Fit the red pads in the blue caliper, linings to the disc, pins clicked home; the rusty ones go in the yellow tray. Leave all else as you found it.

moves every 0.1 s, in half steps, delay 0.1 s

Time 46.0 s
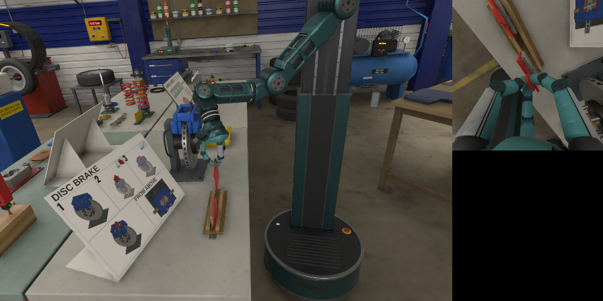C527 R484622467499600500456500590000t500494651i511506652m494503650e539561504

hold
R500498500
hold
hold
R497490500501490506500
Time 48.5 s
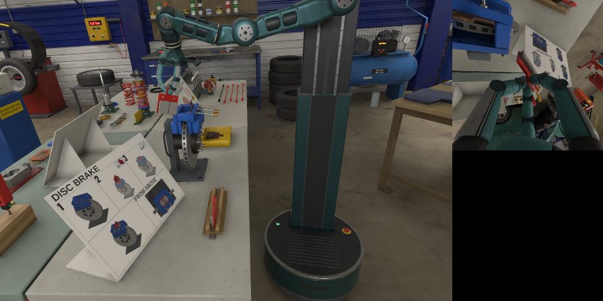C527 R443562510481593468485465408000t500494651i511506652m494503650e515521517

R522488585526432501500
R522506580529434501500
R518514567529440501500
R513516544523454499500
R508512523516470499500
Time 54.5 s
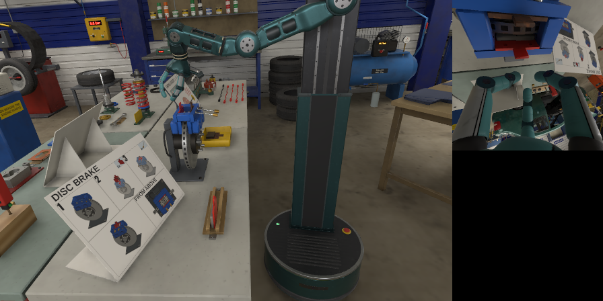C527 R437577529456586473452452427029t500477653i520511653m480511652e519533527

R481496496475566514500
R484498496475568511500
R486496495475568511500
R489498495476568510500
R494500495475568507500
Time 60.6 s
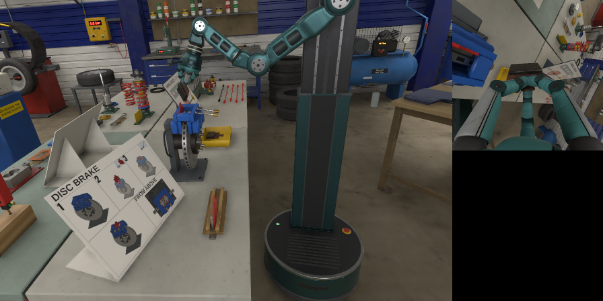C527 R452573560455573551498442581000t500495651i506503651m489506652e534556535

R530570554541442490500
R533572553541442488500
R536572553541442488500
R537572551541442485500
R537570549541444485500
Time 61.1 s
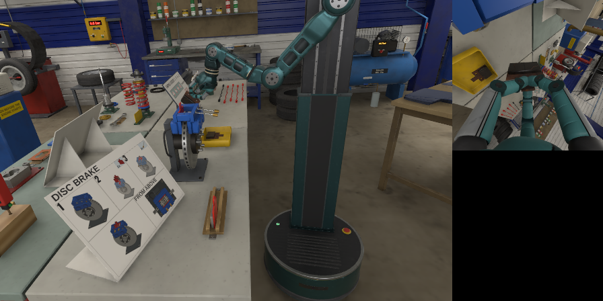C527 R459593575435560546456420541000t500495651i506503651m489506652e550569538

R537570549541444485500
R539570548541442485500
R539570548541442485500
R541568546542444483500
R540566544542444483500
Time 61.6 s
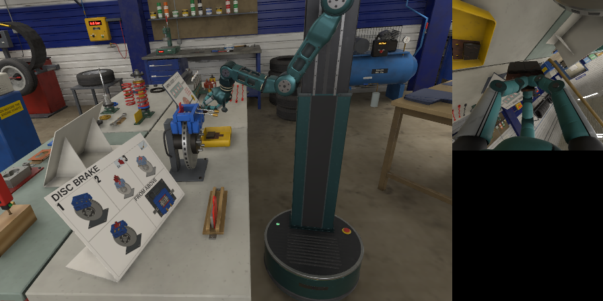C527 R469612588423556529438424482000t500495651i506503651m489506652e563576540

R538566542542444483500
R535564540542444483500
R530562534539448484500
R523554526535452486500
R516540516527462490500
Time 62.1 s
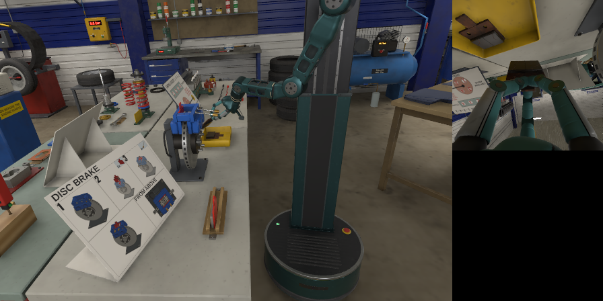C527 R478630598422562510451450428000t500495651i506503651m489506652e569578543

R509526509520474492500
hold
R502500501503498500500
hold
R500498500500500503500
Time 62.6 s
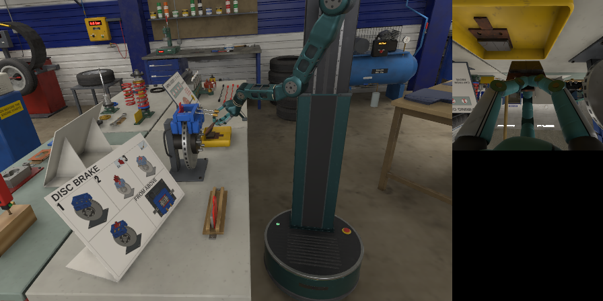C527 R480635600424565505462462416000t500495651i506503651m489506652e569578544

hold
hold
R490496497500496500500
R480492498500492500500
R483492500
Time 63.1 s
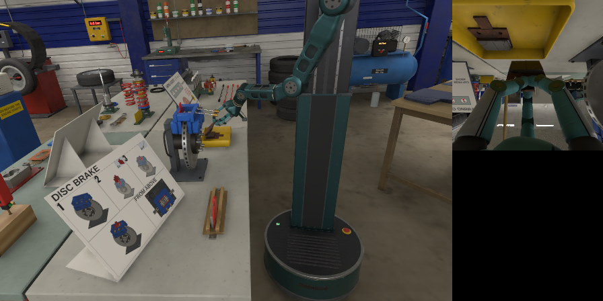C527 R478635599424565504464462415000t500495651i506503651m489506652e568577545

hold
R501498498500500503500
hold
hold
R502498501
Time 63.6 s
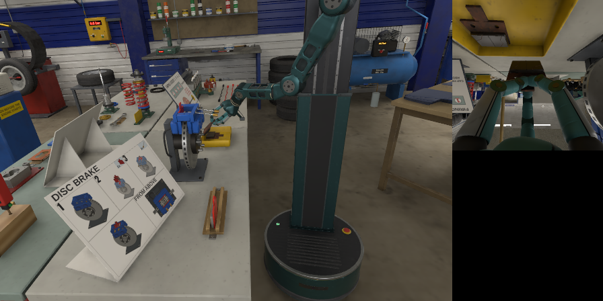C527 R477635599423564503465462414000t500495651i506503651m489506652e567577545

R502508501e499508502
R500524500e499524502
R500540500e499538502
R500548500e499542502
R503546500e499542502
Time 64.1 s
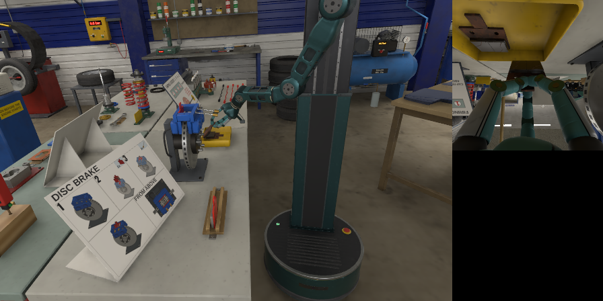C527 R477641599423564502465462414000t500495651i506503651m489506652e567583545

R502540501e500540500
R500528500e501542498
R500512500e502532497
R501502498
hold
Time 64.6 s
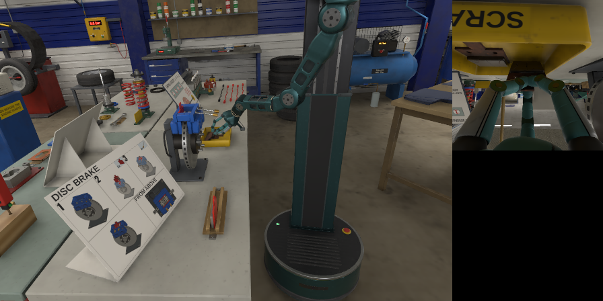C527 R477649600423564503465462414000t500495651i506503651m489506652e567592545

hold
hold
R501502498
R500504500t500519486i476486478m527484478
R500506500t500500496i495497494m509495493
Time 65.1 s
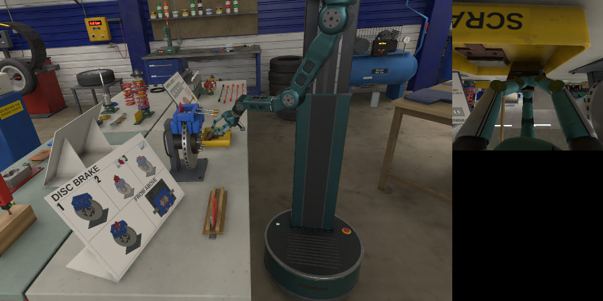C527 R477650600423564503465462414000t500494651i505503651m489506652e567592545

Rt500485501i511507501m494504500
R501504498t500484502i514508502m491505501
R500504500t500484503i514508503m490506502
R500504500t500494501i511506502m494503501
Rt500499500m499501500
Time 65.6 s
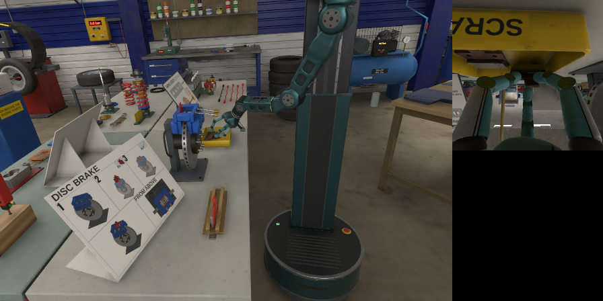C527 R477651600423564503465462414031t500476653i521512653m480512653e567592545

R508494499
R518486498
R528478498t500504499i496498498m503498499
R532474496498502499500t500507498i490494496m507496497
R523482482490516500500t500510496i486492494m512493495
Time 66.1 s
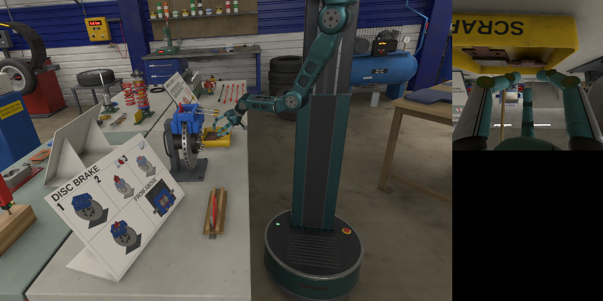C527 R482647599423564503465462415025t500480652i520512651m483510651e572594543

R509492464478532504500t500497501i500500501m498501501
R499498433469546505500
R497496404465554507500
R499496386463558508500
R500496377463558508500
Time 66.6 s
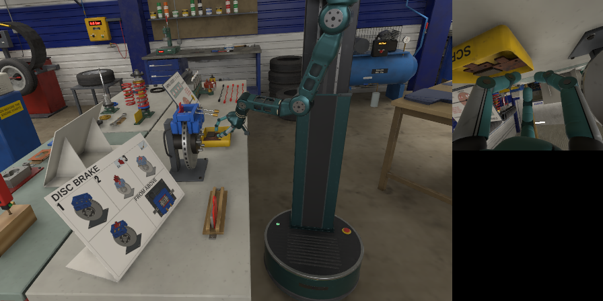C527 R483645580425563518438440450028t500477653i520511652m481511652e576597533

R499494371464556506500
R499494371465554504500
R499494371465552504500
R500492374466552505500
R498490373468552504500
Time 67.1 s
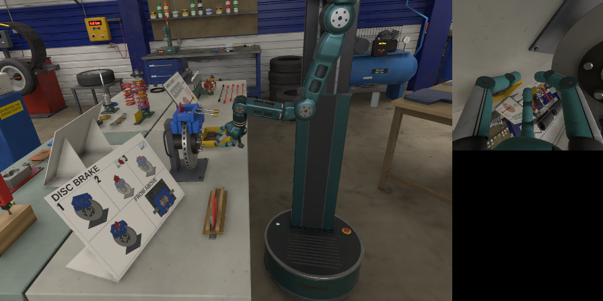C527 R484643546435568535430429506028t500477653i520511652m481511652e575597524

R498488373466550503500
R496488372467550501500
R494486372467550501500
R492484374467552498500
R492484374467552498500
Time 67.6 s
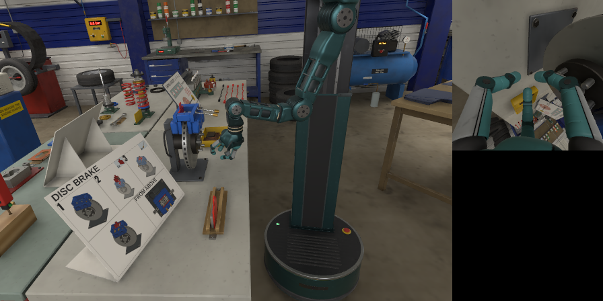C527 R484640513454578541446438557028t500477653i520511652m481511652e565593515

R491482373467552498500
R490482374467552498500
R490482374465554497500
R491482375466554495500
R491482375466554495500
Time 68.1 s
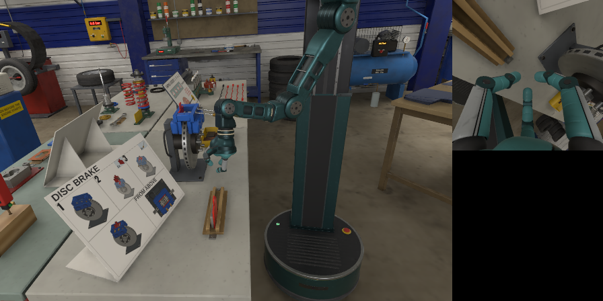C527 R483635478476591534482461590028t500477653i520511652m481511652e553585502

R492484378466554495500
R490488380465558494500
R489492381465560494500
R490498394465560494500
R492504413467556494500
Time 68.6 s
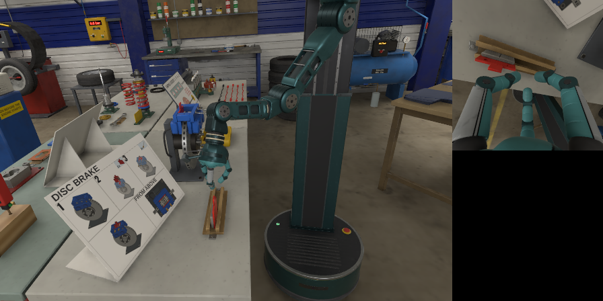C527 R481633446495599513532490594028t500477653i520511652m481511652e546575491

R494508444475544494500
R494508471484530496500
R497506490491514499500
R500502497497504500500
hold
